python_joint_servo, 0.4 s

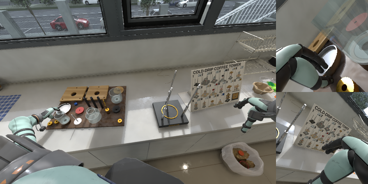R joints 41 57 -16 138 104 -136 110, 398 -226 1117, 0 0 -100, 100 0 0, 81, tips 13 -10 103, 18 89 104, 3 90 105. L joints -4 34 63 53 97 -72 -60, 238 709 806, 32 6 -95, -93 -16 -33, 17, tips 13 -25 105, 18 -54 105, 4 -54 105. Torso joints 326. Base. Head 22 45. Camera 92 31 1455, 62 27 -74, 38 -93 -2
right.servo_j([0.715, 0.996, -0.288, 2.403, 1.822, -2.378, 1.919])
right.gripper.move(0.081)
right.move_thumb(0.013, -0.010, 0.103)
right.move_index(0.018, 0.089, 0.104)
right.move_middle(0.003, 0.090, 0.105)
left.servo_j([-0.071, 0.594, 1.094, 0.924, 1.692, -1.259, -1.051])
left.gripper.move(0.017)
left.move_thumb(0.013, -0.025, 0.105)
left.move_index(0.018, -0.054, 0.105)
left.move_middle(0.004, -0.054, 0.105)
torso.move(0.326)
base.move(0.000, 0.000, 0.000)
head.move(0.386, 0.781)

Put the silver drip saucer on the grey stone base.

left.servo_j([-0.070, 0.593, 1.095, 0.922, 1.693, -1.258, -1.054])
left.gripper.move(0.001)
left.move_thumb(0.013, -0.033, 0.105)
left.move_index(0.018, -0.045, 0.106)
left.move_middle(0.004, -0.045, 0.106)
